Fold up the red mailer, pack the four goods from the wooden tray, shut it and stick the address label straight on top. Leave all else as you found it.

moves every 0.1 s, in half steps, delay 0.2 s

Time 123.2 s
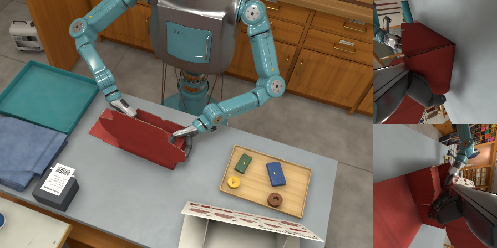C555 R447823460484582445596500471000t515540624i522552626m505552625e399777554 L501826433477553418595495470039t515480624i522426626m504427625e595795499

L505514495
L503498495
L501488494t501499500
L501490496
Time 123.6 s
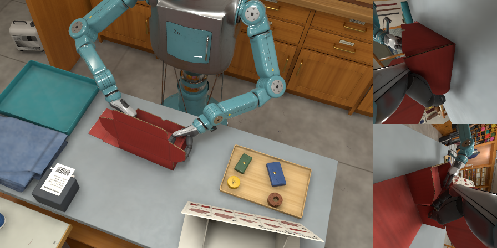C555 R447823460484582445596500471000t515540624i522552626m505552625e399778555 L501826433478552417595494470038t514480624i522426626m504427625e596795500

Li499502500
hold
Li499503499
hold
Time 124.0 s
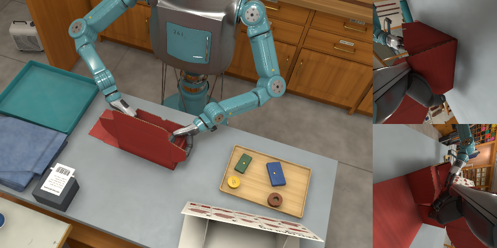C555 R447823460484582445596500471000t515540624i522552626m505552625e399777554 L501823433477547415595494471038t515479624i521425626m504427625e596796501

Lt501500500
hold
L502504500t500501500
Li501503500
hold
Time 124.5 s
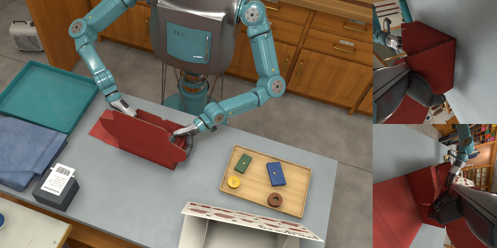C555 R447823460484582445596500471000t515540624i522552626m505552625e399777554 L501823433477546414596494471038t516479624i521426625m504427625e596796502

hold
hold
hold
L502502499i500501500m500505500
